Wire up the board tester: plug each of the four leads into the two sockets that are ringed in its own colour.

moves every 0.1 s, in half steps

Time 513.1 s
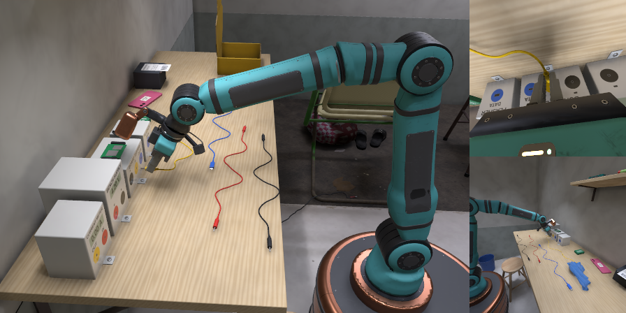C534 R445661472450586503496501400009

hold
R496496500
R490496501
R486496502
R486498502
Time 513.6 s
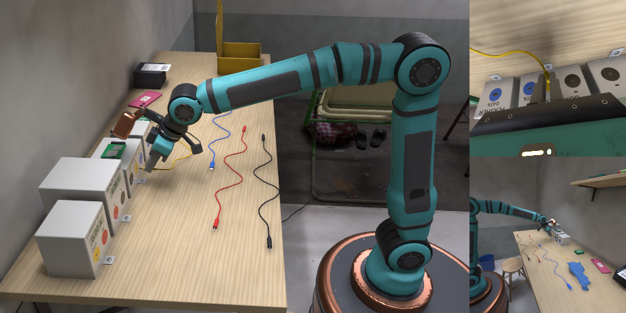C534 R443660472450586503496501400009

R484496502
R480498502
R470498502
R464502502
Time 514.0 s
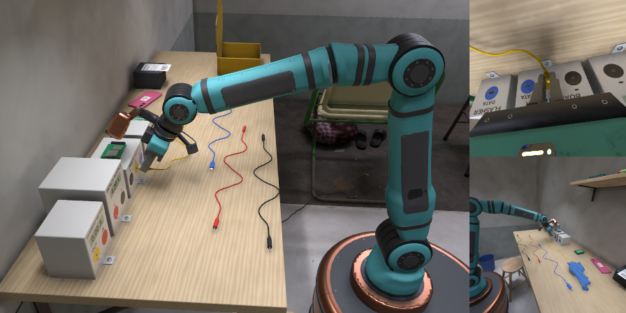C534 R439660472450587503496501400009

R468500502
hold
R490500501
R498498500
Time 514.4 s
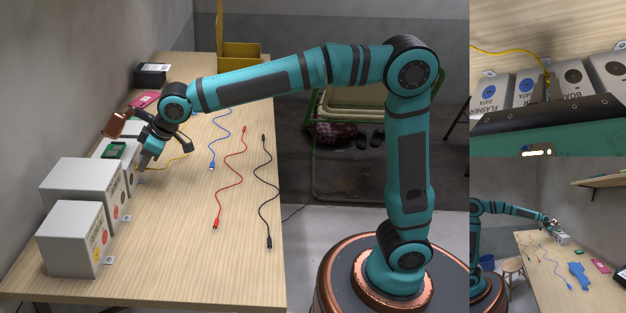C534 R438660472452587503495501400009

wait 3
R498498500
hold
hold
R500498500
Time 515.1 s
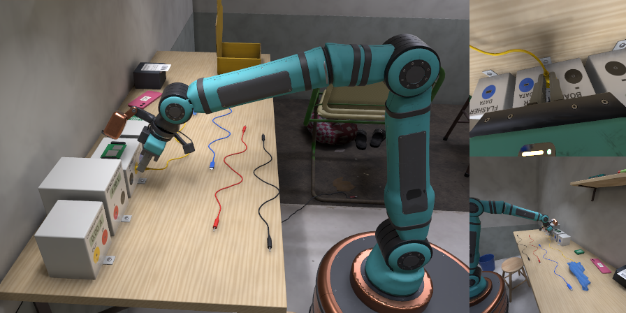C534 R438660472451587503495501400009

R502498500
R504498500
R504498500500500500516
hold
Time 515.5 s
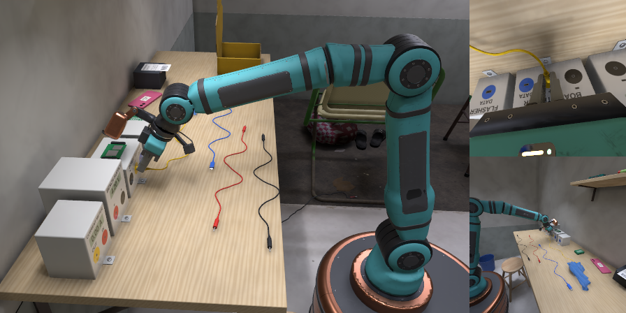C534 R438661472450587503495501400021

hold
hold
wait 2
R506478501498508502500
R513456504498516502500
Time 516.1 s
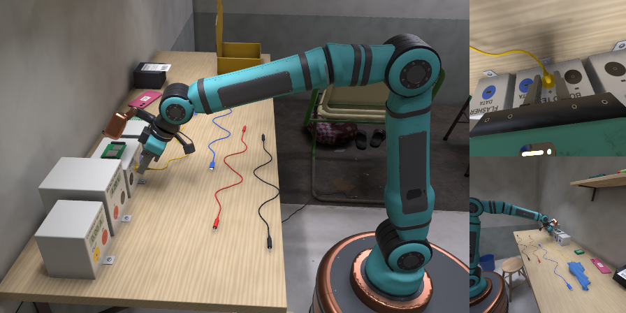C534 R438660472450587503495501400025

R520424514500526500500
R528404531500534500500
R529404569500540500500
R529420607500544500500
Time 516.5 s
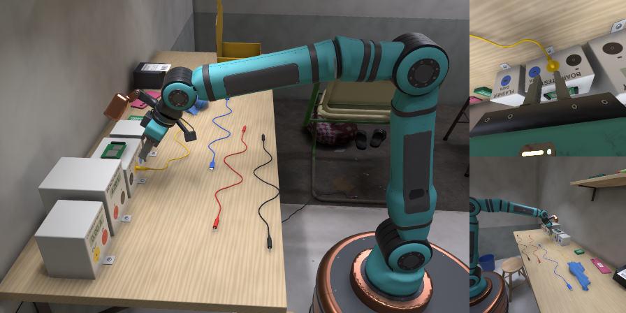C534 R442648476451587511479500402025

R524450642500546500500
R520476659500546500500
R517492667500548500500
R517498669502548500500
